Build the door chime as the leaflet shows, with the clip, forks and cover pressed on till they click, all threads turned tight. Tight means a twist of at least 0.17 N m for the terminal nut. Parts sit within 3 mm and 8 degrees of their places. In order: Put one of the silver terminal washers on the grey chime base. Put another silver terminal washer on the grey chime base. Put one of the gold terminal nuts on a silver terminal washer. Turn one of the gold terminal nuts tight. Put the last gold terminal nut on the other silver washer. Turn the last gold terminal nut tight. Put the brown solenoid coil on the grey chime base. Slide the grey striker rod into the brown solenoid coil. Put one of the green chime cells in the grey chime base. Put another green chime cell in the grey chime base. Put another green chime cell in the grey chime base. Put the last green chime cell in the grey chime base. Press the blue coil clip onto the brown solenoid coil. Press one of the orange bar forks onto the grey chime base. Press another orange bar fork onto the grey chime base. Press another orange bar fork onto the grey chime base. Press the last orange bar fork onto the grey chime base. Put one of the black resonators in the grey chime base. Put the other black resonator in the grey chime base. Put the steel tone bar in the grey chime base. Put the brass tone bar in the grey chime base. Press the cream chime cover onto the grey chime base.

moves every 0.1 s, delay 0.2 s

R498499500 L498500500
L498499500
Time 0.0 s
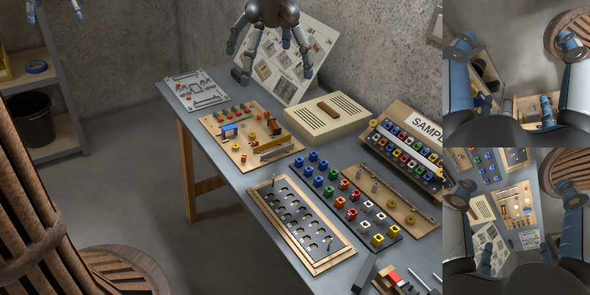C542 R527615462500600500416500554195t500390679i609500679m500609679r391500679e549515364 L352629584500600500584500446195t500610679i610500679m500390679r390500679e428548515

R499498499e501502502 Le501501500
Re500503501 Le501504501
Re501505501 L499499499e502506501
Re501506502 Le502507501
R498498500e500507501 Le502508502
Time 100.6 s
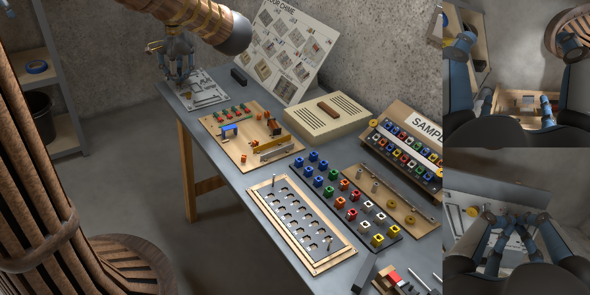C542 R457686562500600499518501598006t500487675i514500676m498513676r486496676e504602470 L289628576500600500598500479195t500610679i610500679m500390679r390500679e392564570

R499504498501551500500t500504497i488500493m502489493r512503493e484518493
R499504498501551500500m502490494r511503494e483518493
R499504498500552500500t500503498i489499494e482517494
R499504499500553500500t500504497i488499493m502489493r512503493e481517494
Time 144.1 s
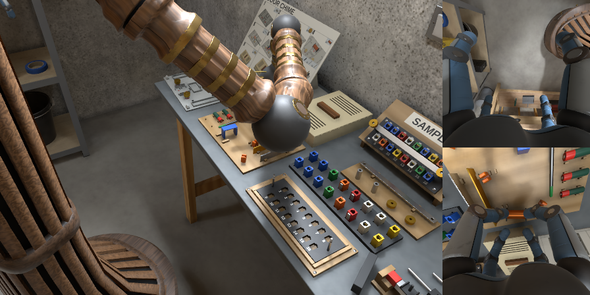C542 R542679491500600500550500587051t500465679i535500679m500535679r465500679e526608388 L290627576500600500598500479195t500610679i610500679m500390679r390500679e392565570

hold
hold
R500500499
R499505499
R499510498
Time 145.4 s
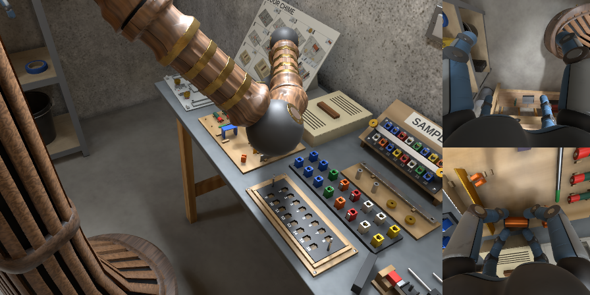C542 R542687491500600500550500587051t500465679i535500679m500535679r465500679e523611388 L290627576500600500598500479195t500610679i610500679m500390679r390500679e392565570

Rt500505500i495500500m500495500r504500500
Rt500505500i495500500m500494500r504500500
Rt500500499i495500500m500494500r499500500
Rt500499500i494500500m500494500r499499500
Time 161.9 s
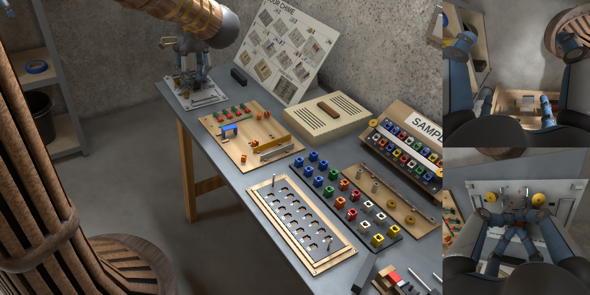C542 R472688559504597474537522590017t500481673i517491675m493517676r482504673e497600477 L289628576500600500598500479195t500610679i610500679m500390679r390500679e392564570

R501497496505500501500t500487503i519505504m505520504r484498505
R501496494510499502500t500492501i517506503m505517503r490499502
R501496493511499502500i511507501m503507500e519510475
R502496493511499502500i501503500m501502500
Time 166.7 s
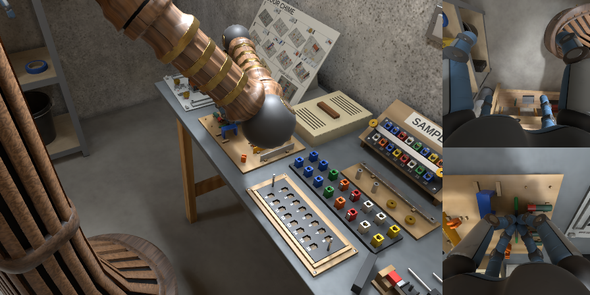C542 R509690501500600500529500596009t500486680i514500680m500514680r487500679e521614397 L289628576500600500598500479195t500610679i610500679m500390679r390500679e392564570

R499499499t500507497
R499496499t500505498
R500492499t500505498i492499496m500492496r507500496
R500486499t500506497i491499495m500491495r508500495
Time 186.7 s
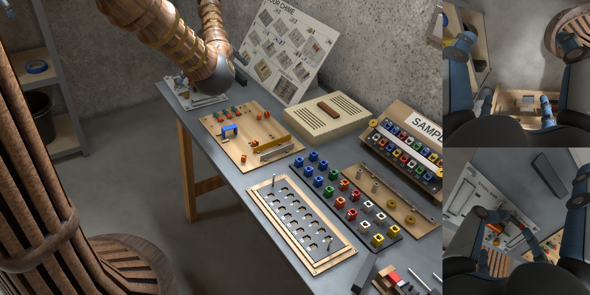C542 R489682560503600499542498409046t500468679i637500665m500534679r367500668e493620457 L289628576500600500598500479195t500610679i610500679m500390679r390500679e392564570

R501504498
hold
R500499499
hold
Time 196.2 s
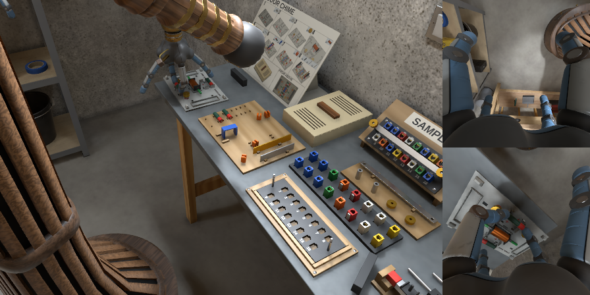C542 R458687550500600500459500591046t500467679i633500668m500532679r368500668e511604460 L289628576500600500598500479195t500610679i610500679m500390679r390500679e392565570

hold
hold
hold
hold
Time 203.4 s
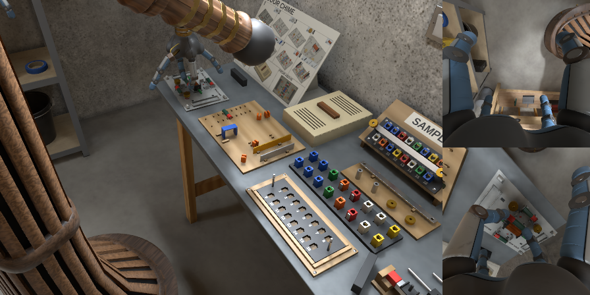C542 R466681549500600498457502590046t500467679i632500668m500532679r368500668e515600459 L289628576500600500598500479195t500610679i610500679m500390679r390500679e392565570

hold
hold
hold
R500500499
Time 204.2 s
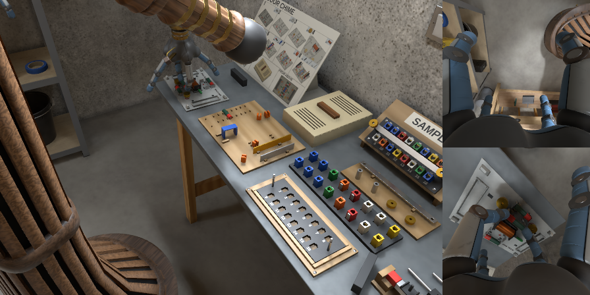C542 R464686553500600500459500591046t500467679i632500668m500532679r368500668e512602461 L289628576500600500598500479195t500610679i610500679m500390679r390500679e392564570

hold
hold
Rt500502499m500498499
Rt500501500m501500500
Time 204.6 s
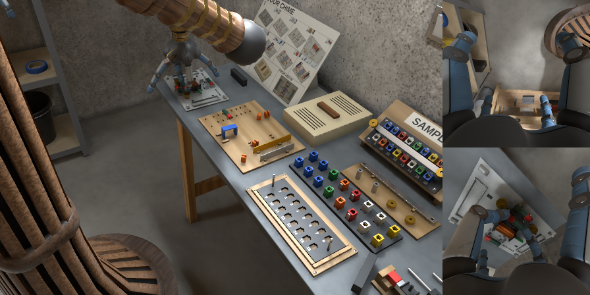C542 R464687552500600500459500591045t500467678i632500668m500532679r368500668e512602460 L289628576500600500598500479195t500610679i610500679m500390679r390500679e392564570

Rt500499500m500501500
Rt500498500m500502500
Rt500497500
hold
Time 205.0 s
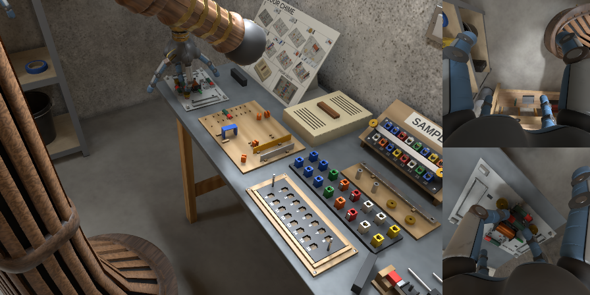C542 R464688552500600500459500591047t500467678i632500668m499534679r368500668e512602461 L289628576500600500598500479195t500610679i610500679m500390679r390500679e392565570

R500499498t500497501m501501500
R500497498t500497501m502502500
R500493498t500496501
R500488498
R504482495t500499501i504500497r496500498
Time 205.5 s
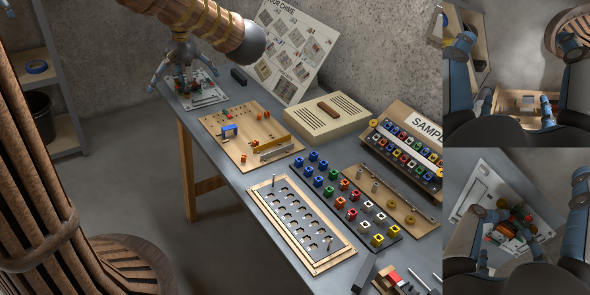C542 R464687552500600500459500591049t500466678i632500668m499534678r368500668e512602460 L289628576500600500598500479195t500610679i610500679m500390679r390500679e392564570

R512476488t500501500i508500494r491500494
R523477477499499501500t500501500i513500490m500501500r489500492e521493480
R533485466499498501500r490500492e526495467
R539493459499498501500e527498458
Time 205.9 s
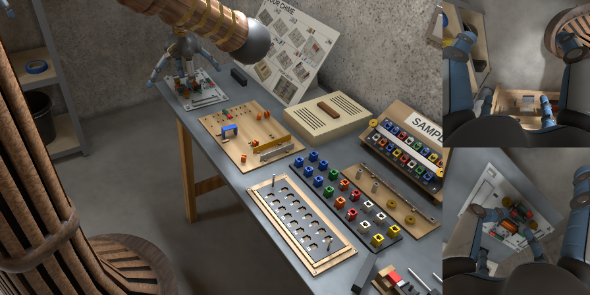C542 R467678549500600500459500591052t500464679i638500664m500536678r362500664e518600455 L289628576500600500598500479195t500610679i610500679m500390679r390500679e392564570

R541497457499498501500e525499454
R541499457499498501500e522498454
R541500458499499501500e519495454
R540502459498499501500e516494456
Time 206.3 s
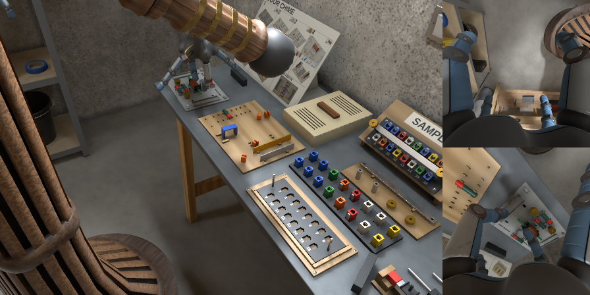C542 R482676534499600500456499590053t500464679i646500658m500536678r354500658e527600439 L290628576500600500598500479195t500610679i610500679m500390679r390500679e392565570

R538505461498499501500e513495459
R529508469499499501500
R517512482
R507511492
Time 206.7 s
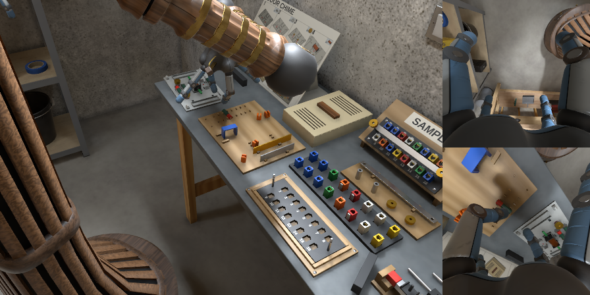C542 R499677516497600499454499589053t500464679i646500658m500536678r354500658e534598417 L289628576500600500598500479195t500610679i610500679m500390679r390500679e392565570

hold
R500500499
hold
hold
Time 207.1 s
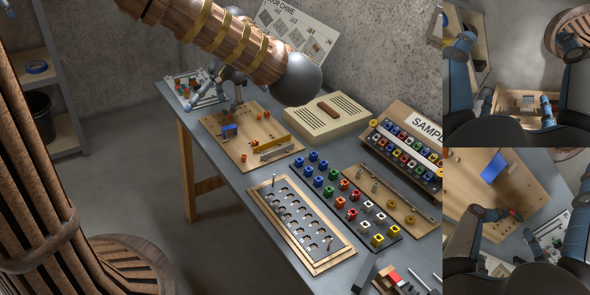C542 R504681511497600499454499589053t500464679i646500658m500536678r354500657e534599412 L290627576500600500598500479195t500610679i610500679m500390679r390500679e392565570

R500505499500499500500
R500511499
R500515500500499500500
R500516500
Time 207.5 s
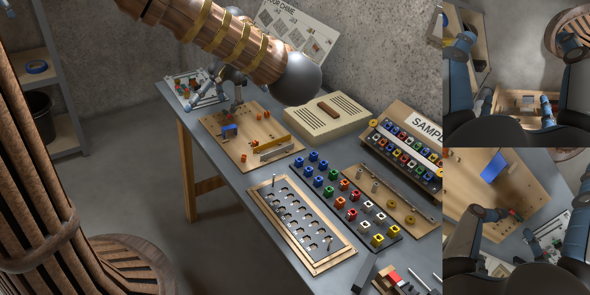C542 R504682511497600499454500589053t500464679i646500658m500536678r354500657e534599412 L289627576500600500598500479195t500610679i610500679m500390679r390500679e392565570

R499514499
R499509498
hold
R500500499
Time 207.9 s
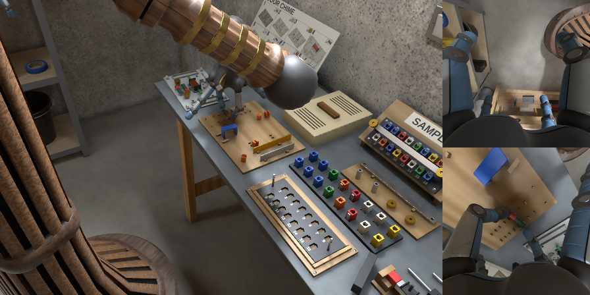C542 R504688511497600498453500588053t500464679i646500658m500536678r354500657e533601412 L290628576500600500598500479195t500610679i610500679m500390679r390500679e392565570

Rt500502500m500498500
Rt500505500m500496500
hold
Rt500505500m500496500
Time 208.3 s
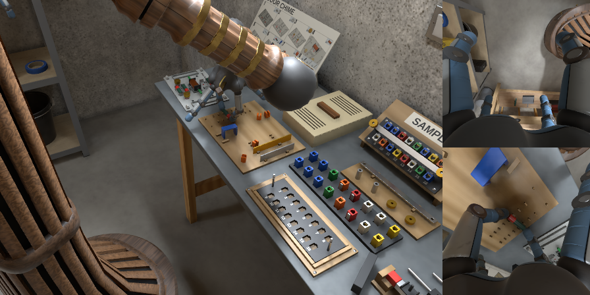C542 R504690511497600498453500588052t500465679i646500658m500536678r354500657e532602412 L289627576500600500598500479195t500610679i610500679m500390679r390500679e392565570

Rt500502499m500497499r501500501
Ri497500503m500496498r506500505
Rt500504498i495500504m500494497r507500506
R500497499i494500505m500494498r508500506
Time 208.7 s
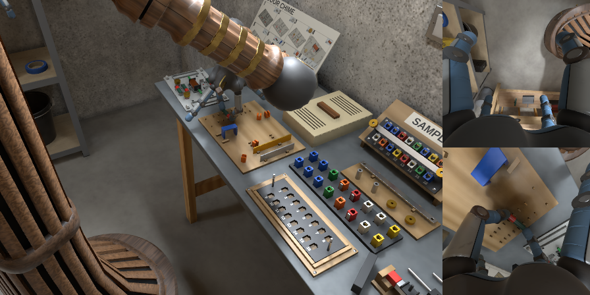C542 R504689511497600498453500588047t500468679i646500658m500534679r355500658e532602412 L289628576500600500598500479195t500610679i610500679m500390679r390500679e392565570

R500494499i495500504m500495499r507500505
R500489499i494500504r506500504
R499485499r505500503
R499489499i496500503
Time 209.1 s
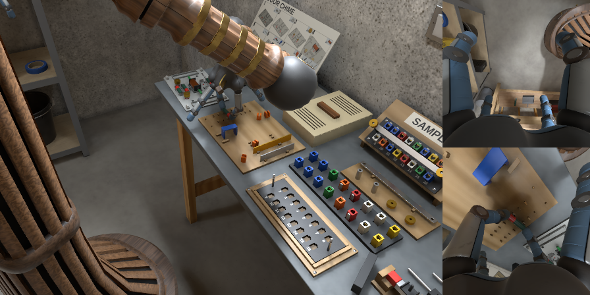C542 R504687511497600498453500588046t500468679i637500665m500534679r365500666e533601412 L290628576500600500598500479195t500610679i610500679m500390679r390500679e392565570

Ri497500502
hold
hold
R497492505500509500500
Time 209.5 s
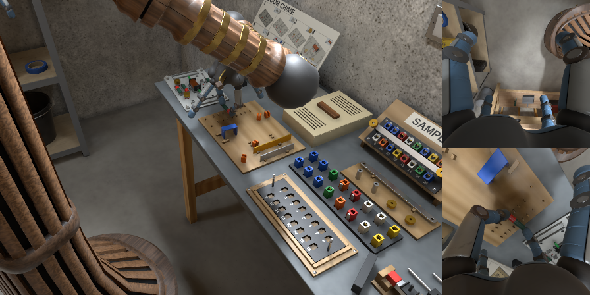C542 R504684511497600498453500588046t500468679i633500668m500534679r368500668e533600412 L289628576500600500598500479195t500610679i610500679m500390679r390500679e392565570

R494484513500520500500e495504513
R489486521500532500500
R487493526500541500500
R486497527500545500500
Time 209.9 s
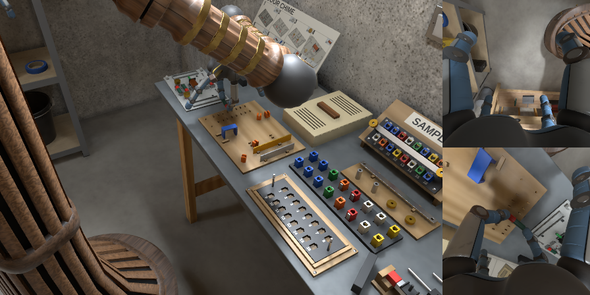C542 R502680515496600499472500596046t500468679i632500668m500534679r368500668e532601414 L290627576500600500598500479195t500610679i610500679m500390679r390500679e392565570

R488498525500546499500e475522522
R488499523500547499500e475520520
R489500522501547499500e474519519
R489500521501546499500e474518519
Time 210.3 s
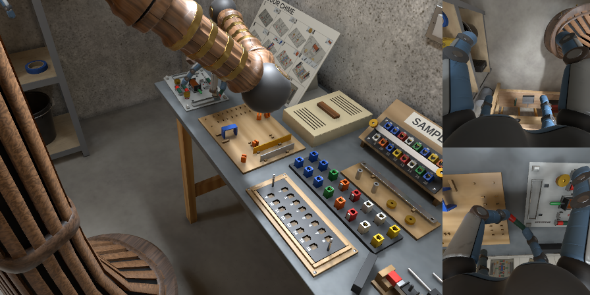C542 R497679527497600501540501591046t500468679i632500668m500534679r368500668e522611423 L289628576500600500598500479195t500610679i610500679m500390679r390500679e392565570

R490499521501546499500e474516520
R490499521501546499500e474514520
R489499521501546499500e475511521
R489500522501546499500e476508523
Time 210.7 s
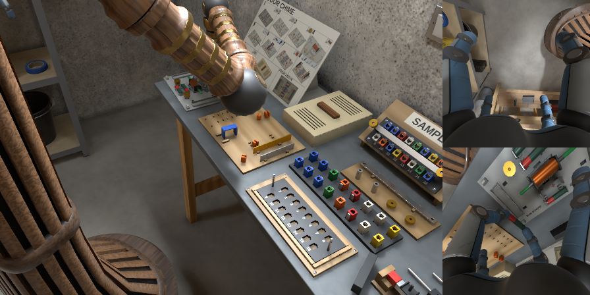C542 R492679538499600502594500534046t500468679i632500668m500534679r368500668e508621434 L289628576500600500598500479195t500610679i610500679m500390679r390500679e392564570

R489500522501546500500e477505524
R489500523501546500500e479503525
R488501524501546499500e480501527
R488503526501546499500e480498528
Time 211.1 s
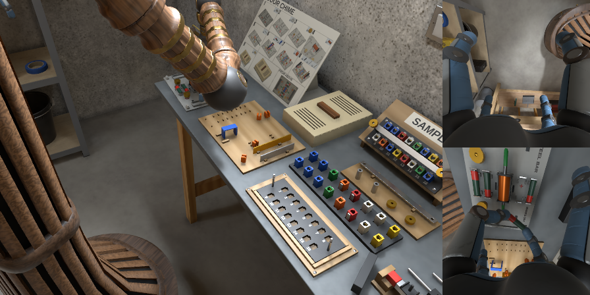C542 R488679548500600502596501472046t500468679i632500668m500534679r368500668e500623442 L289628576500600500598500479195t500610679i610500679m500390679r390500679e392564570

R488506526501545499500e480495528
R491512519501535499500e483497520
R495515510502523499500e488500511
R499509503502512499500
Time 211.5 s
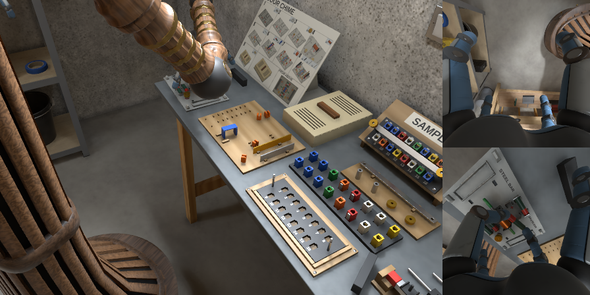C542 R483682559502600500556499417046t500468679i632500668m500534679r368500668e491623453 L289628576500600500598500479195t500610679i610500679m500390679r390500679e392564570

hold
hold
hold
R500501500500500500500
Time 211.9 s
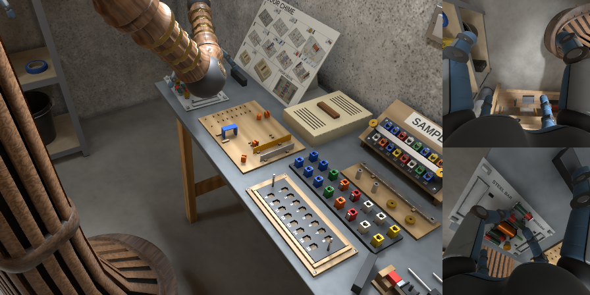C542 R482686561503600501543500409046t500468679i632500668m500534679r368500668e488623456 L289628576500600500598500479195t500610679i610500679m500390679r390500679e392564570

R500502501500501500500
R500503500
R500504499t500503499m500494497r500500501
hold
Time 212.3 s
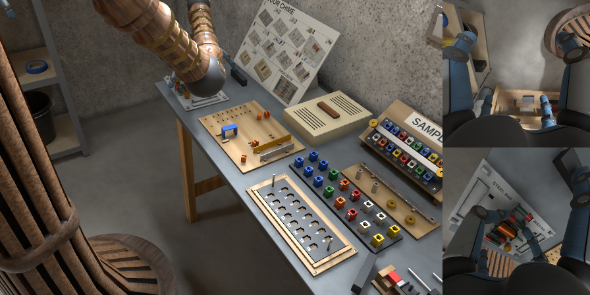C542 R482687561503600501542500409046t500468679i632500668m500534679r368500668e487623456 L289628576500600500598500479195t500610679i610500679m500390679r390500679e392564570

R500500498
hold
hold
hold
Rt500503499m500496499r500500499
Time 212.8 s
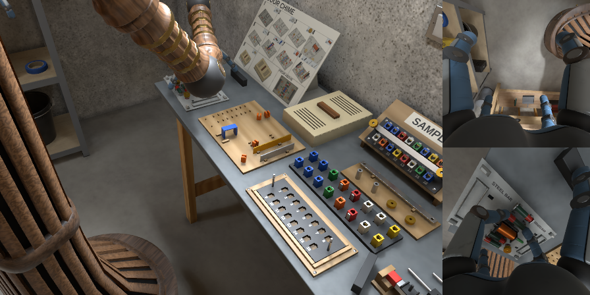C542 R482688561503600501542500409046t500468679i632500668m500533678r368500669e487623456 L289628576500600500598500479195t500610679i610500679m500390679r390500679e392564570

Rt500501500m500499500r500500499
Rt500499500m500501500r499500500
Rt500499500r499500500
Rt500498500m500502500
hold
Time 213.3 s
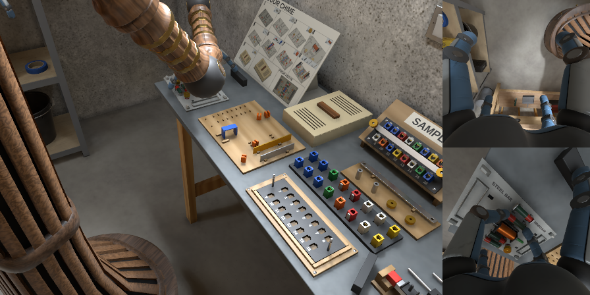C542 R482688561503600501542500409048t500467680i632500668m500534679r367500668e487623456 L289628576500600500598500479195t500610679i610500679m500390679r390500679e392564570

hold
Rt500498500i505500497r495500496
Ri509500493r491500493
R501497499t500499499i510500492r489500492
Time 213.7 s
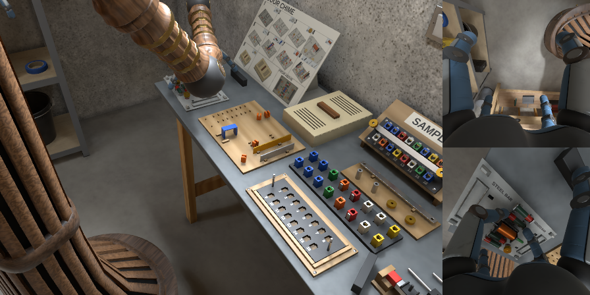C542 R482688561503600501542500409051t500465680i632500668m500536679r368500669e487623456 L289628576500600500598500479195t500610679i610500679m500390679r390500679e392564570

R501495499i508500494r492500493
R500491498i505500496r495500496
R500485497500499500500i503500498r497500497
R502473494500496500500
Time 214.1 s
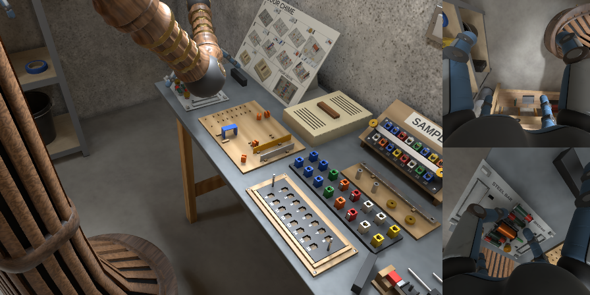C542 R482687561503600501542500409053t500464679i644500659m500536679r357500660e487623456 L289628576500600500598500479195t500610679i610500679m500390679r390500679e392564570

R504464487500491500500r499500499e513496497
R510468470499483501500
R515478454499476501500
R517488447499473501500e511513459
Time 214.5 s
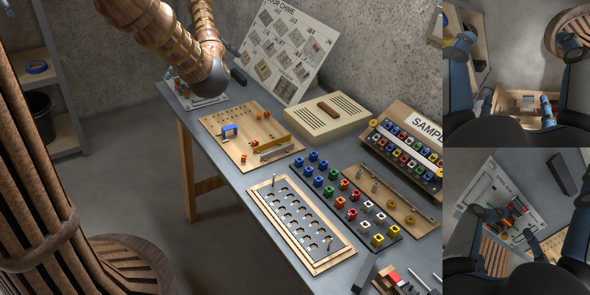C542 R484673555503600502555500416053t500464679i646500658m500536679r354500657e492624451 L289628576500600500598500479195t500610679i610500679m500390679r390500679e392565570

R516496447498472501500e510511459
R515500450497472501500e507509462
R514501453497472501500e502509464
R514500455498472500500e498510465
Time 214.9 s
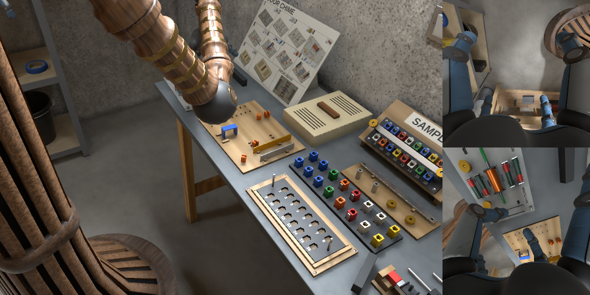C542 R490670535501600503581500442053t500464679i646500658m500536679r354500657e494629436 L289627576500600500598500479195t500610679i610500679m500390679r390500679e392564570

R514501457498474500500e499508467
R513501457497475501500e503504468
R513500457497475501500e506500467
R514500457498476500500e507498465
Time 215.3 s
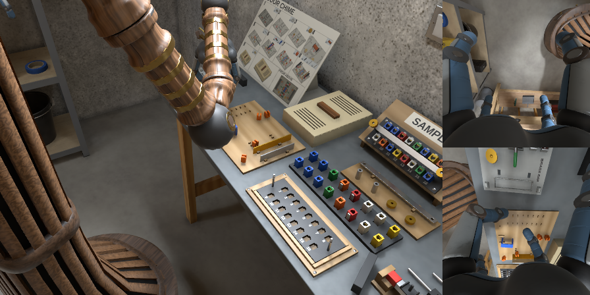C542 R495670517501600502598500479053t500464679i646500658m500536679r354500657e492634419 L289628576500600500598500479195t500610679i610500679m500390679r390500679e392565570

R514500457498478500500e517492463
R514502457498479500500e531482459
R514504456498480500500e537475456
R513507459498482501500e530475459
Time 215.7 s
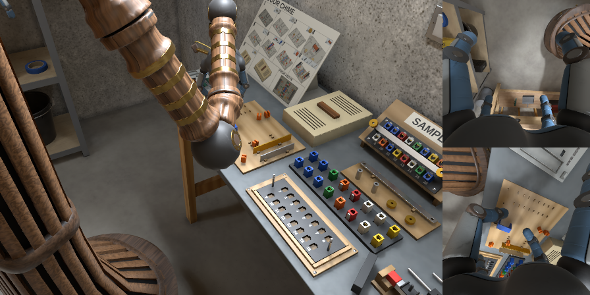C542 R501670496501600500598499519053t500464679i646500658m500536679r354500657e499631396 L289628576500600500598500479195t500610679i610500679m500390679r390500679e392565570

R508512471498487501500e524478472
R504513484498493501500e520482485
R501508494499497501500e512490496
hold
